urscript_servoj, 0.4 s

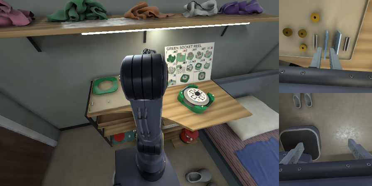R joints -12 -5 -24 109 -23 72 -5, 328 -348 842, 0 0 -100, 0 -100 0, 110. L joints 69 -14 -3 103 -7 73 20, 127 520 862, 0 0 -100, 100 3 0, 18. Torso joints 295. Base. Head 78 47. Camera -13 78 1309, 14 67 -73, 98 -20 0
servoj([-0.2169, -0.0846, -0.4187, 1.9099, -0.3956, 1.2612, -0.0885]) # right
rq_move(0) # right
servoj([1.2045, -0.2520, -0.0554, 1.7988, -0.1213, 1.2655, 0.3560]) # left
rq_move(213) # left
set_torso([0.295])
set_base([0.000, 0.000, 0.0000])
set_head([1.3697, 0.8208])

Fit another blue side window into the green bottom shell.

servoj([1.2026, -0.2491, -0.0500, 1.7967, -0.1248, 1.2641, 0.3619]) # left
set_base([0.000, 0.000, -0.0003])
set_head([1.3685, 0.8206])
